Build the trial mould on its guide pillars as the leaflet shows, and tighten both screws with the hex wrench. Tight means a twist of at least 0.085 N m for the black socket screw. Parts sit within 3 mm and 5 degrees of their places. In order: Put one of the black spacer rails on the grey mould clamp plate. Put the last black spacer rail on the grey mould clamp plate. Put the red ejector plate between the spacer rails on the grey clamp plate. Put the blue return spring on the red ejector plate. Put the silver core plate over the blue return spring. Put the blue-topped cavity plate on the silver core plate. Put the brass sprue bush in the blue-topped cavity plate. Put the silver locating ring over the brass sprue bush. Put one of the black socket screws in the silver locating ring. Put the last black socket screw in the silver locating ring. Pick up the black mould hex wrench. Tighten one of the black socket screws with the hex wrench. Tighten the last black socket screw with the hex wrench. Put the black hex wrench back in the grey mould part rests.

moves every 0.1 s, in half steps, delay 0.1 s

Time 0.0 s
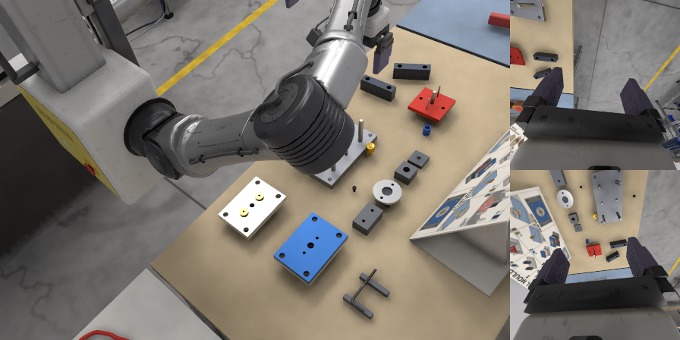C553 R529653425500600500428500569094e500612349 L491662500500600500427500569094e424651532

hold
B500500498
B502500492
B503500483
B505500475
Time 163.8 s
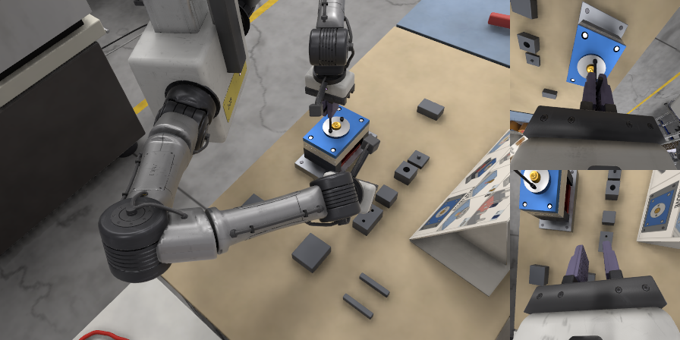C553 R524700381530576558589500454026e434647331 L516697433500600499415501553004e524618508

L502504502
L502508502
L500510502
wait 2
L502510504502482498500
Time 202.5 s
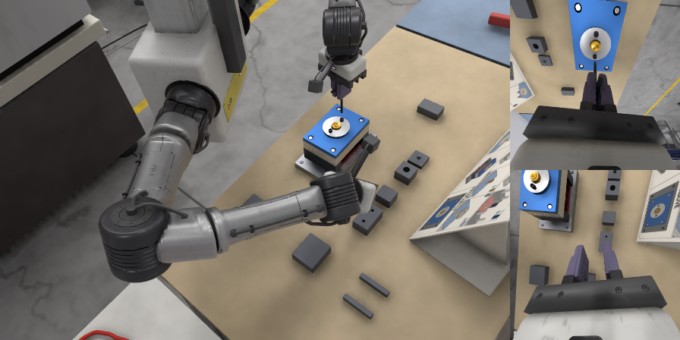C553 R525700381530576558589500454026e434647331 L524692442500600500435500576004e526618518

L502508500500548500500e520520502
L502514498500558500500e524524502
L500516498500556500500e524526502
L500516500500536500500e516520501
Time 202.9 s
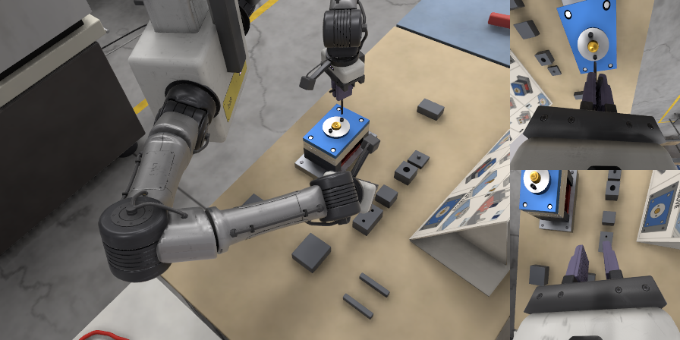C553 R525700381530576558589500454026e434646331 L524694441500600500465500594004e531623519

L500514500e506510499
Le502504500
hold
L500500500
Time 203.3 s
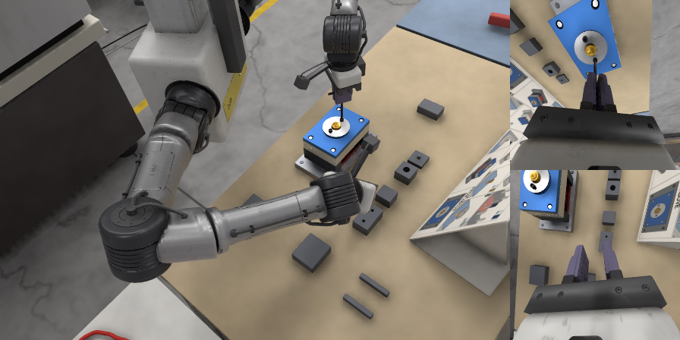C553 R524700381530576558589500454026e434647331 L524696441500600500475500597004e532624519

hold
hold
L500504500
L500508500
L500508502
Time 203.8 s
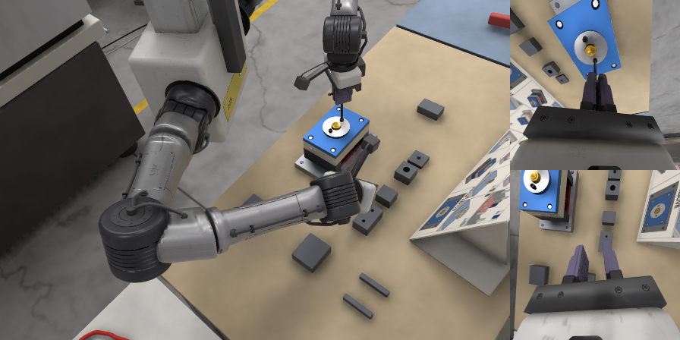C553 R525700381530576558589500454026e434647331 L524697441500600500475500597004e533625518

L500508502
L500508500
L500508500
L500506500
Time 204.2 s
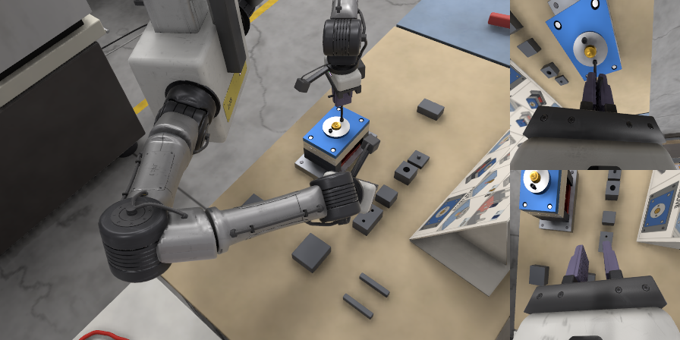C553 R525700381530576558589500454026e434647331 L524699442500600500475500597004e533625518

hold
hold
L500504500500524500500
L500504500500552500500e516520503
L500504500500580500500
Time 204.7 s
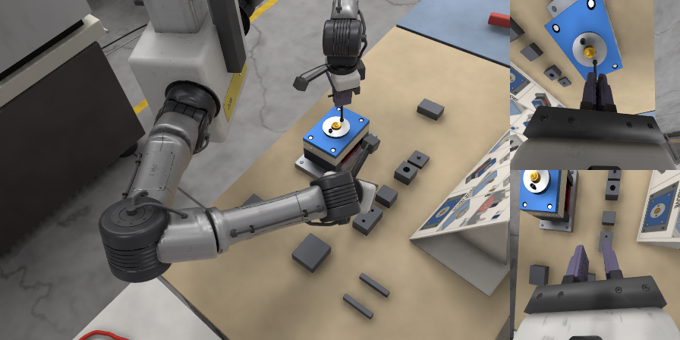C553 R525700381530576558589500454026e434647331 L524699442500600500487500599004e534626518

L500504500500600502500e529538505
L500504500500610502500
L500504500500614500500e526544504
L498504500500614500500
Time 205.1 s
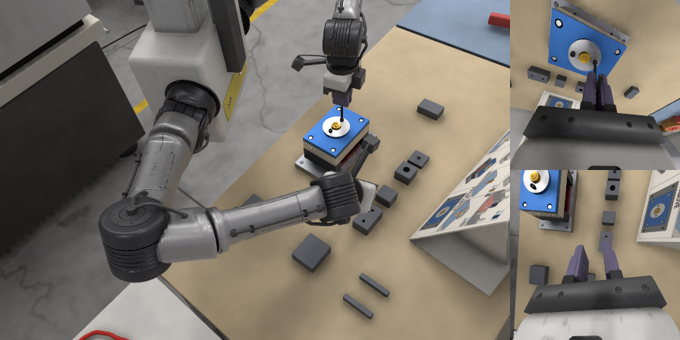C553 R525700381530576558589500454026e434647331 L524699441500600500566500576004e540635520

L500504500500614502500e522540502
L500504500500614502500
L498504502500616502500
L498504502500616500500e516536501
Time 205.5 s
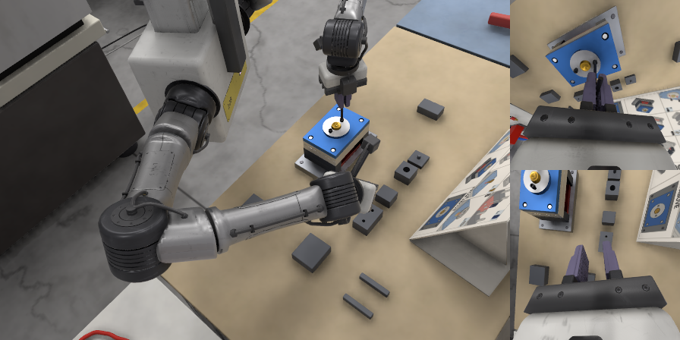C553 R525700381530576558589500454026e434646331 L524699441500600500600500502004e545644520

L498504502500614500500
L500504502500612500500e512532497
L500504502502614500500
L500504502502616500500
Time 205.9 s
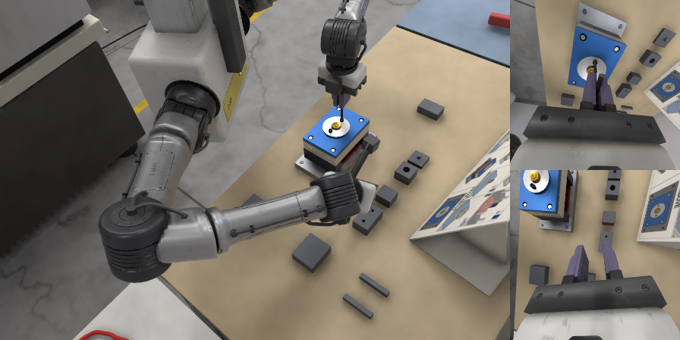C553 R525700381530576558589500454026e434646331 L524699441500600500575500434004e547649520

L500504502502614500500e510530497
L500504502500614500500
L500504502500614500500
L500504502502614500500e508528497
